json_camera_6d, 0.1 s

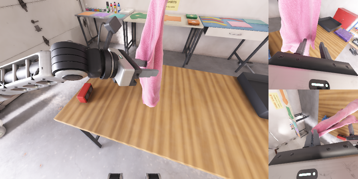R 82 -268 187, 1 -11 99, -1 99 11, 4. L 47 -68 316, 83 -6 56, 46 66 -60, 44. Base. Head 0 48. Camera 518, 0 -67 -74
{"right": {"position": [0.082, -0.268, 0.187], "rotation": [1.000, 0.007, -0.007, -0.006, 0.994, 0.110], "gripper": 0.004}, "left": {"position": [0.047, -0.068, 0.316], "rotation": [0.330, -0.751, -0.572, 0.457, 0.657, -0.599], "gripper": 0.044}, "base": [0.000, 0.000, 0.000], "head": [0.001, 0.839]}

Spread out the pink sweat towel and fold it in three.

{"right": {"position": [0.082, -0.268, 0.186], "rotation": [1.000, 0.008, -0.006, -0.007, 0.994, 0.113], "gripper": 0.001}, "left": {"position": [0.047, -0.068, 0.316], "rotation": [0.330, -0.750, -0.574, 0.457, 0.659, -0.598], "gripper": 0.044}, "base": [0.000, 0.000, 0.000], "head": [0.001, 0.839]}
